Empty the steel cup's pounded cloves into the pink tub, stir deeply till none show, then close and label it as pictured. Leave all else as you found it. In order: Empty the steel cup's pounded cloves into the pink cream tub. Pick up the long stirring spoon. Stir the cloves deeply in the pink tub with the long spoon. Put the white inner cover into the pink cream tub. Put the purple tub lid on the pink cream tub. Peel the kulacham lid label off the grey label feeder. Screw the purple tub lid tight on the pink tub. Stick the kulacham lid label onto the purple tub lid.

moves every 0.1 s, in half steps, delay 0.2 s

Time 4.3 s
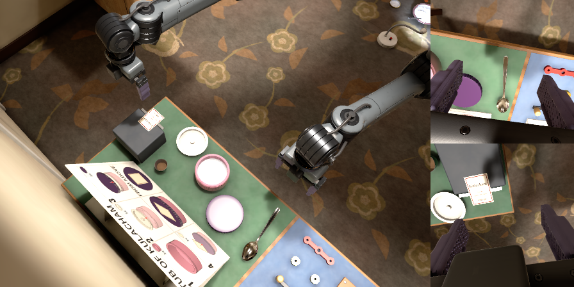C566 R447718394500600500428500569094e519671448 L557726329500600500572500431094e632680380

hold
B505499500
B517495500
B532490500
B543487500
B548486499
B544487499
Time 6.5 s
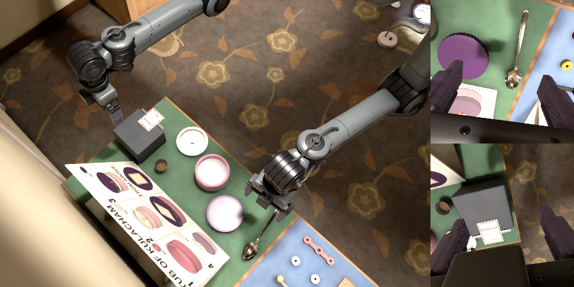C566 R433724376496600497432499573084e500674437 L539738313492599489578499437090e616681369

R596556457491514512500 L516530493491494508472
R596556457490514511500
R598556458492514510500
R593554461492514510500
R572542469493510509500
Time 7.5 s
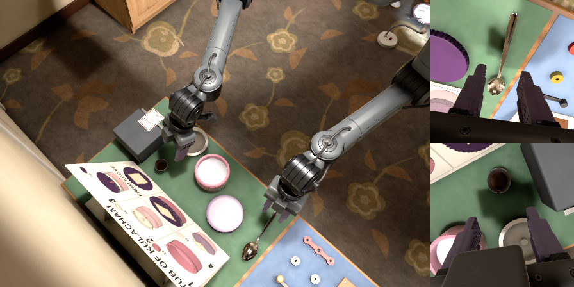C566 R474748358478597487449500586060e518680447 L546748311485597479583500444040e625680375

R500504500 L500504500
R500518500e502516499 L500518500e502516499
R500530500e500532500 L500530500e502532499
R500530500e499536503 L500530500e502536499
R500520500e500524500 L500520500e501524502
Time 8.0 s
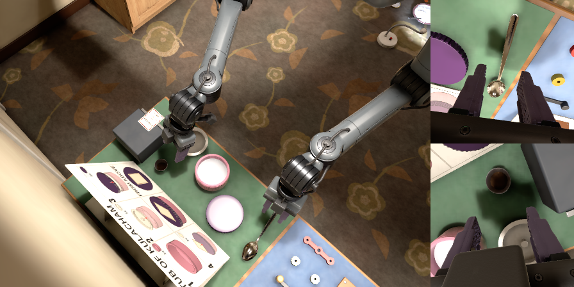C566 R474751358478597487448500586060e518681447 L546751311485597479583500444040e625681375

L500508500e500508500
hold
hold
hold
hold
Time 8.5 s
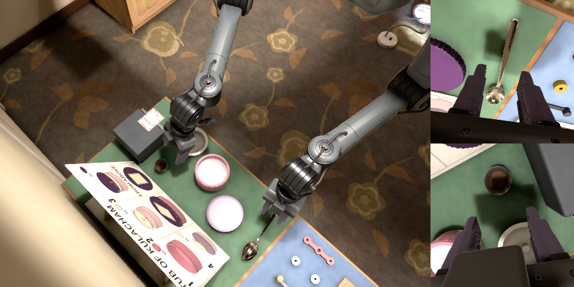C566 R474754358478597487448500586060e518686447 L546754311485597479583500444040e625686375

R493506497495500508500 L496506493491500505500
R485514490490500518500 L491514485484500512500
R476528487482500529500 L485526474472502519500
R465534481477500539500 L477532465462504527500
R464536479475500540500 L478534462461504528500
R466532478476500538500 L480532466464502526500
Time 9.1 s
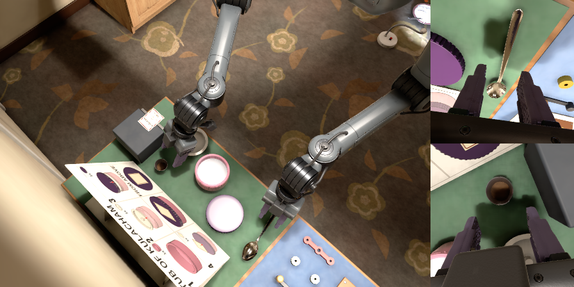C566 R471758356466592480449500586060e517686449 L543758307477592467582500443040e629686374

R471528482482500529500 L481528472473502521500
R477524485489500521500 L486524480480502514500
R484518489493500511500 L490520487489500509500
R490510494496500505460 L496514493496500505460
R495506499498500501460 L498506497498500501500
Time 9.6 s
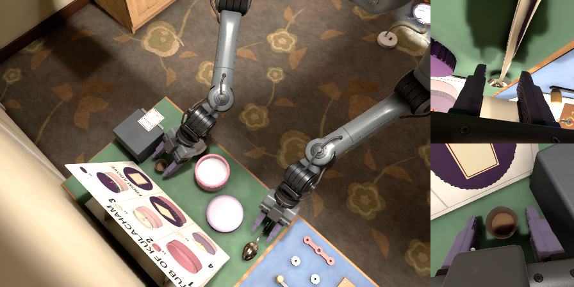C566 R463766351441573465449500586060e516685445 L538766299460573444581500441040e629686372

R500502500500500500460
hold
hold
R500500500500500500460
R500500500500500500490
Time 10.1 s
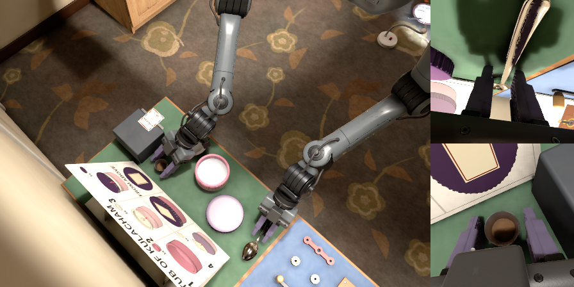C566 R461768351439571464449500586046e516685444 L538768298458571443581500441017e627686372

R500500500500500500490
R500500500500500500490
hold
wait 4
R500490500 L500488500
R500474500 L500474500
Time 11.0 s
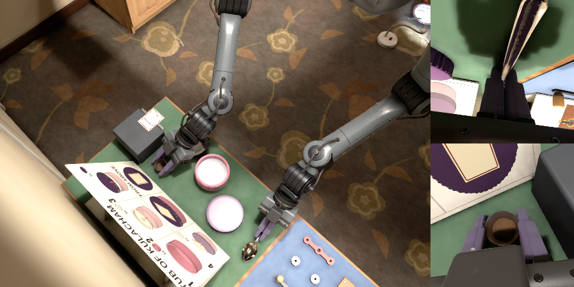C566 R461768351439571464449500586038e516685444 L538768298458571443581500441006e627686372

R500454500 L500458500497502499500
R502442499501496502500 L501446502493506497500
R509444495501488506500e486502531 L499446505488518491500
R516454493504480511500e482500532 L495452508480532486500
R528470488507468519500e480500533 L494460510475540482500
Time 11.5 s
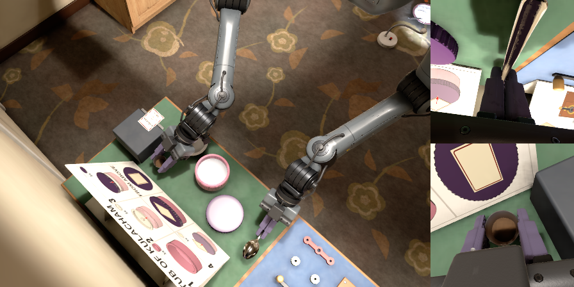C566 R462759350440571463448500585038e516686448 L538759298458570442580498439006e631685373

R539482484509456523500 L494464513472544480500
R546490484509450527500 L495466515469546479500
R546492484509448527500 L495466515469546479500
R548494483511448526500 L495466515469544479500
R547494481511446526500 L494468513473542481500
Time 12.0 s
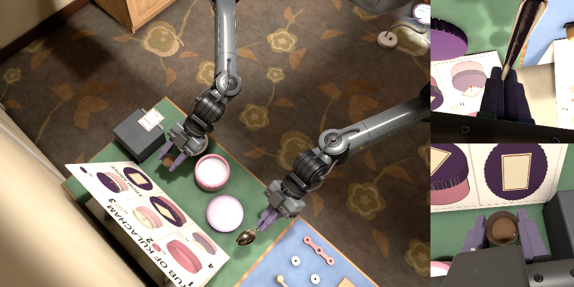C566 R470751347442563448424483563038e510686457 L537748302449565444550469419006e643682365

R548494483509446527500 L496476509479532484500
R549494485509448527500 L499484505485520490500
R550494487511450526500 L498492504493510497500
R546496487510452524500e455484503 L498498501
R536498490507462519500 L499500498500500500500
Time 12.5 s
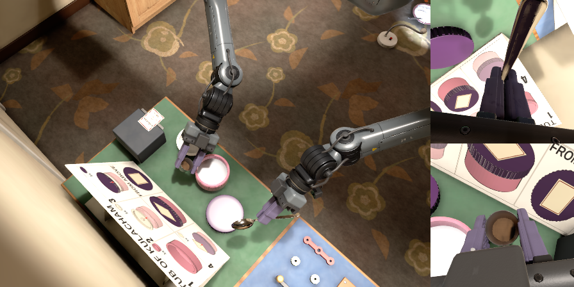C566 R484749343458556428412456517038e500683463 L536741305441561448515445418006e650677355

R522498494504474511500
R512500497503488505500
hold
R500500500500500500500
hold
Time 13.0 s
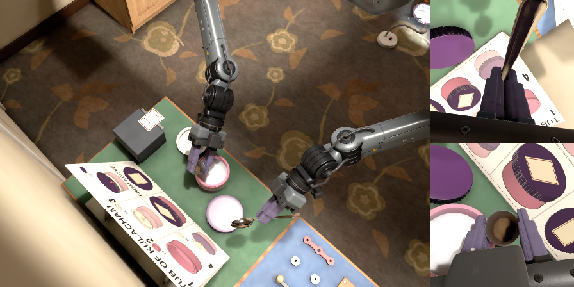C566 R492748341473555421419443488038e493680464 L535741305440561448514444418006e650677355

hold
R501498497500492512500 L498498501493510497500
R502498496502484527500 L498496504486520492500
R504498495501474546500 L496492505475532485500
R507500496502466562500 L491492508465544481500
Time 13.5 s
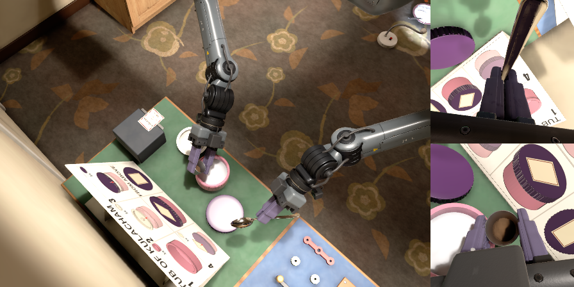C566 R492748341473554420421440486038e492680463 L535741305439561449511443419006e650677354

R507498496503468568500 L491490508460550480500
R509498495504472565500 L492490510459550478500
R510498497502474559500 L492490510459550478500
R507500500503478556500 L492492510459550478500
R506500499502482555500 L492492510457550479500
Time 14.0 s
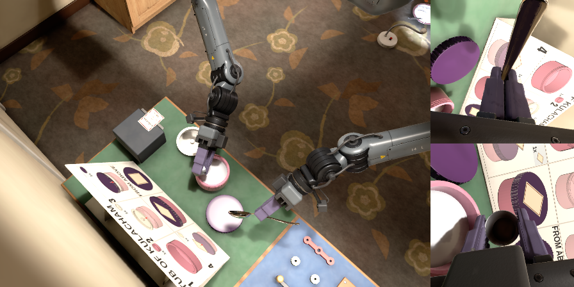C566 R494748339470541414470410468038e491680458 L533738307431557456470422445006e653672343

R510498497502482555500 L492492510457550479500
R510500501504484554500 L493492509457550479500
R508500502505486555500 L493492511457552479500
R510500501503488556500 L493492511458552481500
R510498501503488556500 L494492510459550482500
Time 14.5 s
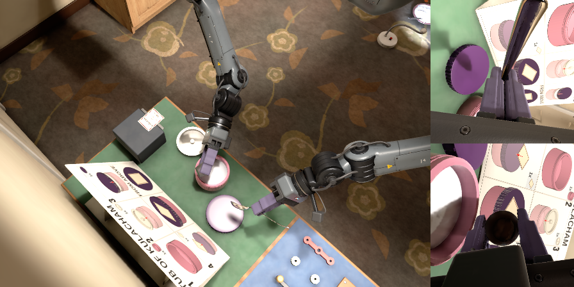C566 R496748339469527409525410465038e493680453 L531736310425557468439421501006e654665331

R512500505505490555500 L494492510459550482500
R510500506505492555500e528506472 L493492511458552481500
R510502506503494556500e535506470 L494492510458552483500
R508500502503496556500 L496492509459552485500
R510502506505498555500 L494494510459554485500
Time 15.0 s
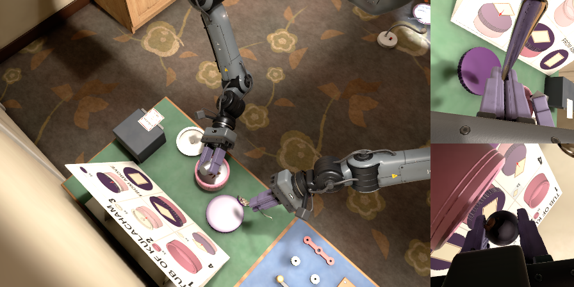C566 R499748341468513406571438467038e499682446 L529734313423562482442445560006e652659321

R508502505504498554500 L494494510459554485500
R505500504504498542500 L494492510460554487500
R504500502502500527500 L496492509462550487500
R499500503501500513500 L497496507472538491500
L499498503483526494500
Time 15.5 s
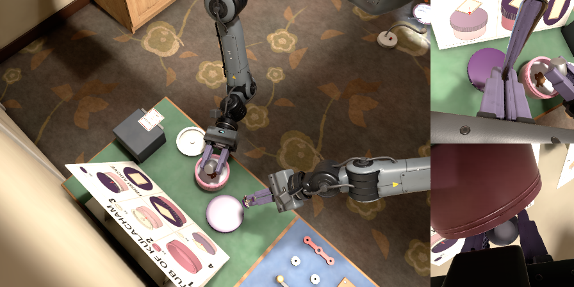C566 R502748341468500405593480468038e512684440 L528732315427568494478484596006e648653313

L498498501492514498500
hold
hold
hold
hold
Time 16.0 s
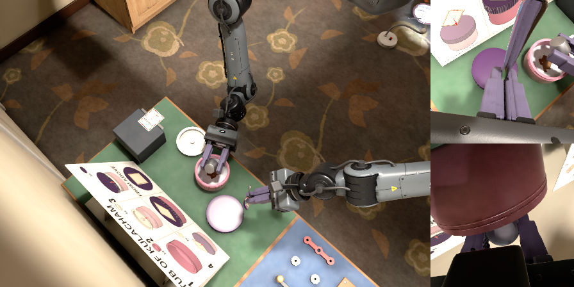C566 R502748342468498405594486468038e514684439 L527731316429571499499500600006e646651310

hold
hold
hold
hold
R500500500499500498500
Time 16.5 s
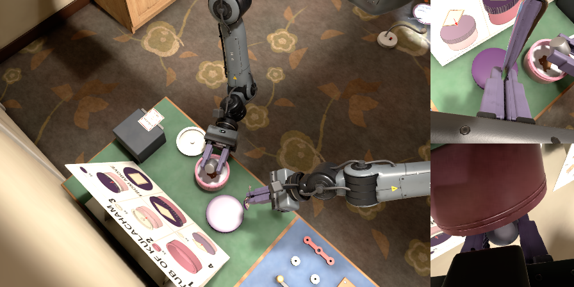C566 R502748342468498405594486468038e514684439 L527731316429571499499499600006e646651310

R500500500499500482500
R500500500496502463500
R492498502494506436500 L498500501
R487498501491512415500
R474496504488522405500
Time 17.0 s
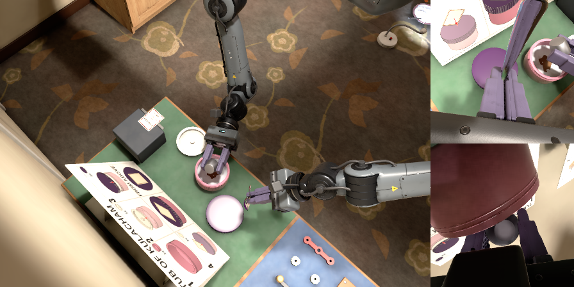C566 R502748342467502406591472468038e510684441 L527731316429570499498499600006e646651310

R462498506485532404500
R448500510481542409500
R439500511479550414500 L499500503
R435502513477554418500 L489500513
R436502514473558419500 L476500530
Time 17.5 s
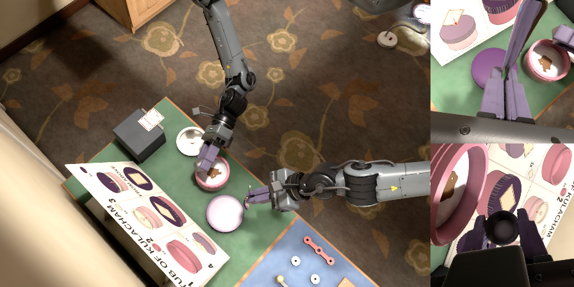C566 R493747343455523414528412462038e499683453 L527731316429571499499499600006e646651310

R436502514468562423500 L458502551
R438504513466566427500e527506498 L446502569
R441506514464568431500e532508491 L439502578
R441510514461570435500e536508486 L439504578
R447512513459572438500 L440506575
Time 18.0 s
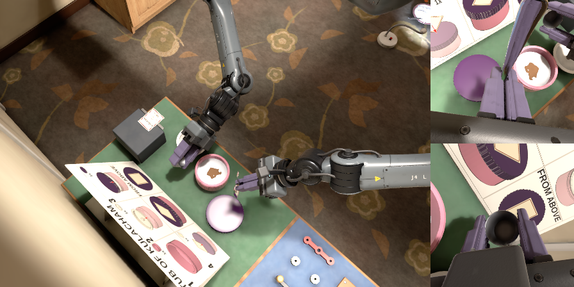C566 R475748347438544436444417497038e504684457 L519732327429571499499499600006e640658313

R453516511458572441500 L447510567
R468532509455570440500 L467532545
R484550507455566443500 L484552521
R496552505466550458500 L497556507
R501548502480530475500 L501548502
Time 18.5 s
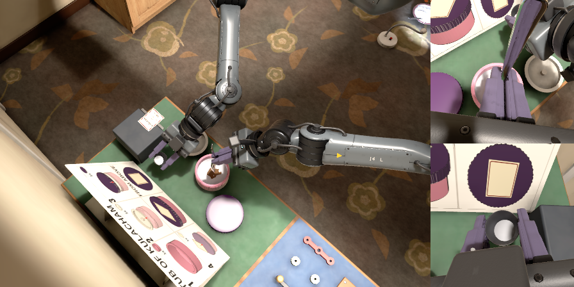C566 R462753350434563459431472567038e516686451 L504736345429571499498499600006e626669321

R500540500490514487500 L501536502
R502532499 L502526499499500498500
R502522499 L506514499500500496500
R500514500500500500522 L510504501
R500508500 L505498501506500499500
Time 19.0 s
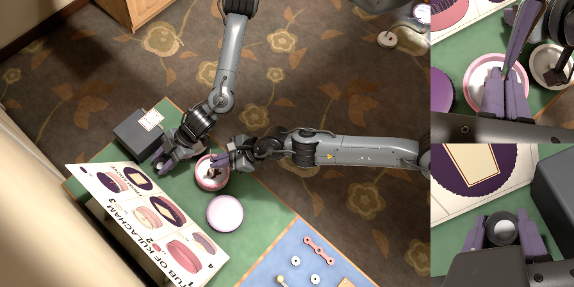C566 R461766351439571464449500586038e522686443 L504748346429571499499500600006e623672325

L498498504512500500500
L489500502509500504500
L487500501504500507500
L488500500494500506500
L491500496486500504500
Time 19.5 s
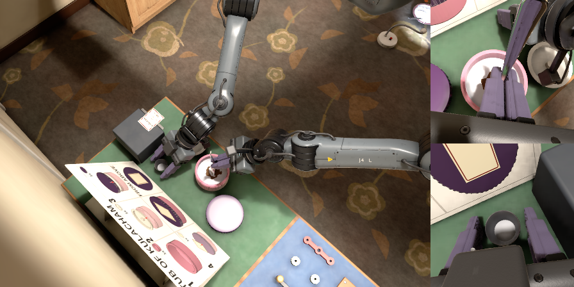C566 R461768350439571464449500586060e522685442 L504748346430571503499494600006e623672325

L499500494482500501500
R500498500 L506500494483498499500
R507490503 L512500497490498494500
R514478508502500499500 L516500500498500492500
R522458513507500491500 L515500502508500493500
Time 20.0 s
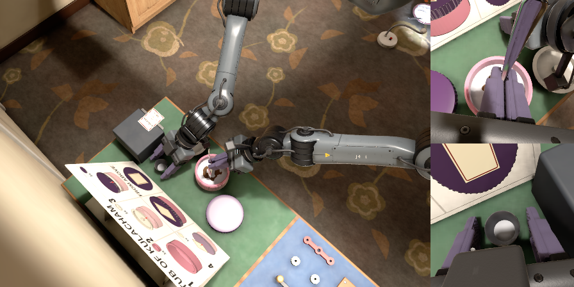C566 R461768350439571464449500586060e522685442 L503748345428569495498505600006e622673326

R532444518512496481476e506506545 L511500503516500495500
R543448533520484474500 L501500506521500499500
R553458550526470473500 L492500507520500502500
R560468562528458472500 L485500506513500506500
R566474568527452475500 L480498502503500510500
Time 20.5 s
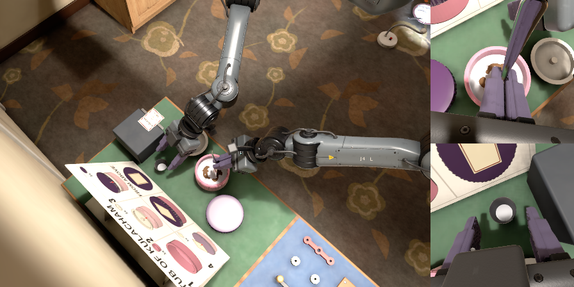C566 R469756355450581468444499583060e523687453 L506748346431573501498497600006e623672325

R565476571528450476500 L483500499491500508500
R563476567526452477500 L487500494482500506500
R548482553519462482500 L499500491478500502500
R532490534513474487500 L510500489475498496500
R516496516508488493500 L518500494483498491500
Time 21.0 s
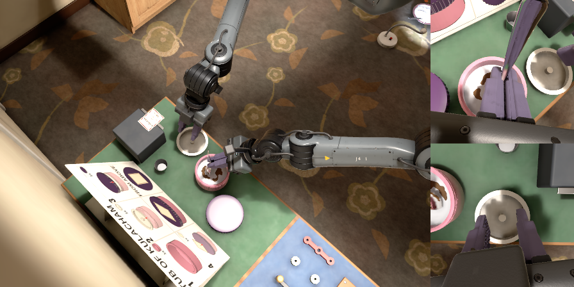C566 R486748373483596476414497551036e529686470 L501748346427568501499498600006e621673326

R504498507 L519498500497500490500
L518500503509500492500
L516500504519500493500
L512500505516500495500
R499500498
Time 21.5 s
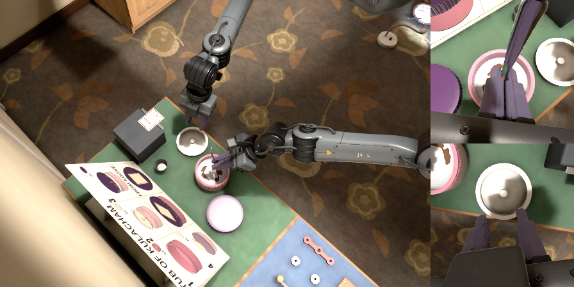C566 R490747378491598481409500541036e533686471 L505748346431573494498507600006e623672325

hold
hold
hold
hold
hold
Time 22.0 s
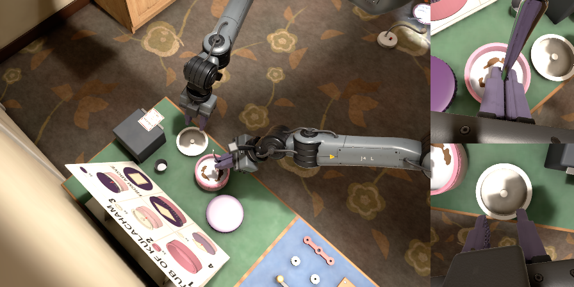C566 R490747378491598481409500541036e533686470 L507748346433574499498500600006e624672325

hold
hold
hold
hold
L494500506520500502500
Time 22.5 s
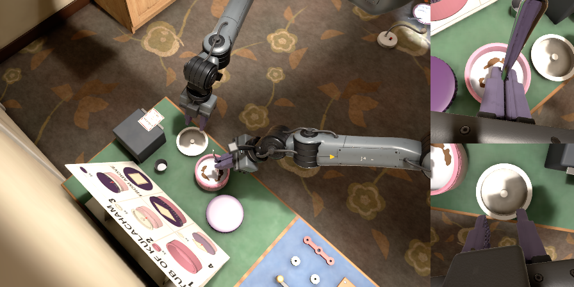C566 R490747378491598481409500541036e533686470 L507748346433574499498500600006e624672325

L487500510535498505500
L474500506530498512500
L461500505511500519500
L459500497479500519500
L467500484450498513500
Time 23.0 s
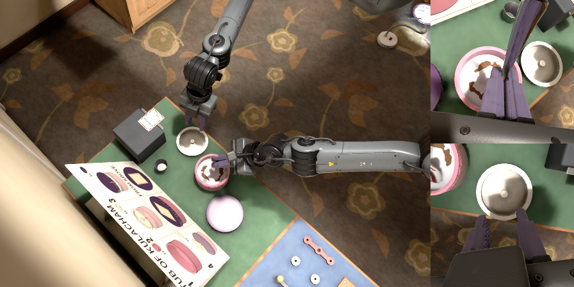C566 R490747378491598481409500541036e533686470 L504748347429570511498482598006e623672325

L499502479437496500500e496516528
L533502481441496486500e502506511
L553502492470496476500e506490483
L557500501504496475500e517480469
L542498512540498481500e522472459
